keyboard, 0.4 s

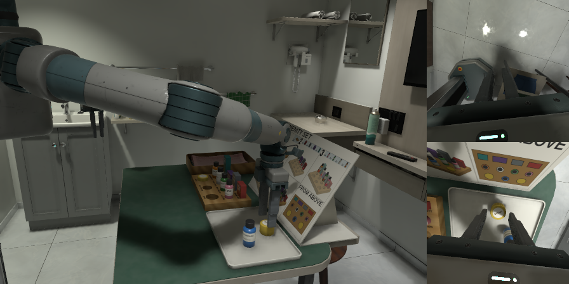R 169 468 817, -1 100 0, 24 0 -97, 57. L -539 392 1422, 0 100 0, 79 0 62, 22. Base. Camera 525, 1 28 96, 100 -2 0

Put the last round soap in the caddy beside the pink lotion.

R> f11
